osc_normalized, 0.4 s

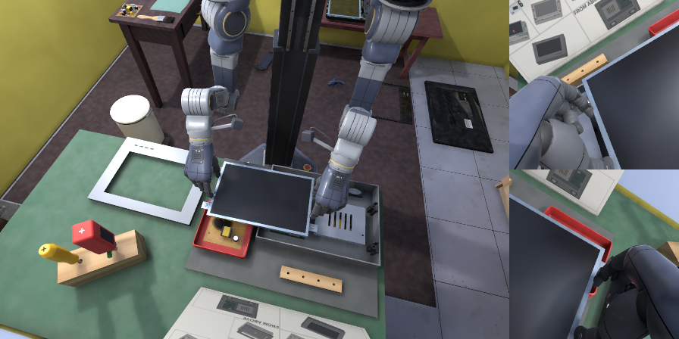R 427 -224 925, 3 17 -99, 99 -15 0, 34, tips 14 13 125, 16 81 126, 6 44 74, -10 40 66, -21 39 59. L 468 60 925, -1 -15 -99, -99 15 -1, 34, tips 15 -13 124, 15 -80 125, 6 -44 75, -10 -40 66, -21 -39 60. Base. Camera 760 -86 1576, -52 -3 -86, -8 100 1

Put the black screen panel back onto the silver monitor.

[0.103, 0.549, 0.000, -0.004, -0.001, 0.006, 0.60, 0.000, 0.000, 0.000, -0.007, -0.005, 0.003, 0.000, 0.000, 0.000, 0.000, 0.000, 0.000, 0.000, 0.000, 0.000, 0.096, 0.546, -0.002, 0.003, 0.007, 0.006, 0.61, 0.002, -0.003, -0.006, 0.000, 0.000, 0.000, 0.000, 0.000, 0.000, 0.000, 0.000, 0.000, 0.000, 0.000, 0.000, 0.000, 0.000, 0.000]
